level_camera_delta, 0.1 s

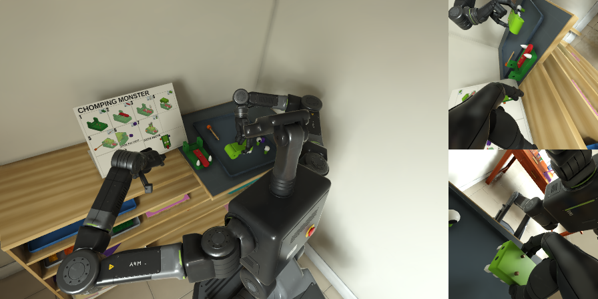R 170 772 832, -18 98 -10, 48 0 -88, 52, tips 15 13 124, 23 80 125, 6 80 126, -10 42 56, -22 42 51. L -207 760 641, -33 88 33, -71 0 -70, 96, tips 15 12 123, 24 -106 124, 6 -106 125, -10 -40 66, -21 -39 60. Base. Camera 1663, 8 69 72, 99 -12 0

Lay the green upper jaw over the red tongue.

R455489501501540501486t501522496i499488499m500488498r500499500l501499500 L500500500500500500500t500500500i500500501r500500500l500500500 B500500500
